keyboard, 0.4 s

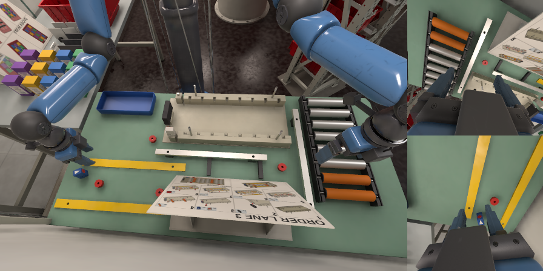R -450 603 223, 1 100 0, 33 0 -95, 46. L 327 478 165, 0 100 0, -99 0 -13, 94. Base. Camera 730, -6 90 43, 100 6 0

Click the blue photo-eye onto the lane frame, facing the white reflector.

R> a76 f19 s30 q7
